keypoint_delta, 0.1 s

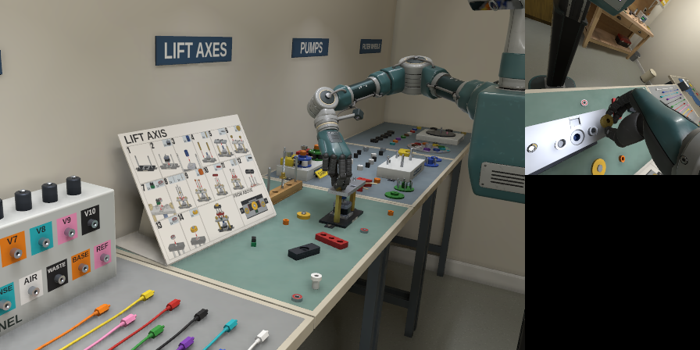R 218 386 1325, 1 100 -1, 28 -2 -96, 13, tips 13 32 124, 24 64 126, 6 57 124, -10 43 56, -22 42 51. Base. Camera 504, 1 27 96, 100 -5 0

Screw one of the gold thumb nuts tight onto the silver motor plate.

R502500501500499505503499496t500499500i500501500m500501500r499500500l500500500 B500500500
